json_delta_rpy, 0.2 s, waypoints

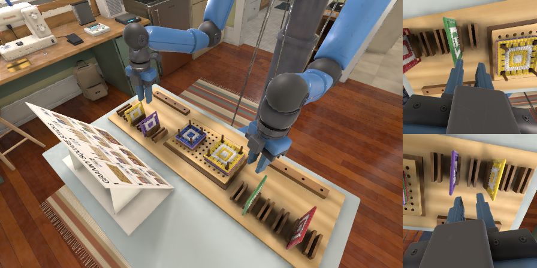R 587 -272 151, 14 -1 -99, 33 -94 6, 24. L 586 206 171, 13 1 -99, -33 -94 -5, 24. Base. Camera 891 278 634, -48 -43 -77, -64 76 -2

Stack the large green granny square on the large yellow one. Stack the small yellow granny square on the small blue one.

{"right": {"position": {"x": 14.3, "y": -24.3, "z": -3.2}, "rotation": {"roll": 0.6, "pitch": 3.2, "yaw": -8.5}}, "left": {"position": {"x": 14.4, "y": 14.6, "z": -2.5}, "rotation": {"roll": -0.4, "pitch": 3.0, "yaw": 8.5}}, "base": {"forward": 0.0, "left": -0.1, "turn_left": 0.0}}
